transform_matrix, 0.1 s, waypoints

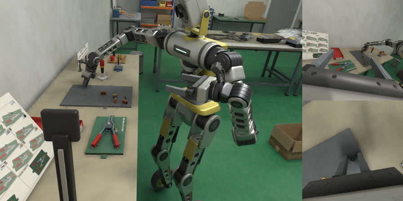R 411 -576 16, 27 -26 -93, -70 -71 0, 30. L 332 241 346, 41 -91 -7, -91 -41 2, 110. Base. Camera 802 756 648, -51 -72 -48, -83 55 6
right matrix: 0.657 -0.705 0.269 0.411 -0.654 -0.710 -0.263 -0.576 0.377 -0.003 -0.926 0.016; gripper: 0.030
left matrix: 0.050 -0.911 0.410 0.332 -0.054 -0.412 -0.910 0.241 0.997 0.023 -0.070 0.346; gripper: 0.110
base: 0.000 0.000 0.000

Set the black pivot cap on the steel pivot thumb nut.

right gripper: 0.000
left matrix: 0.050 -0.911 0.410 0.332 -0.054 -0.412 -0.910 0.241 0.997 0.024 -0.070 0.346
base: 0.000 0.000 0.001
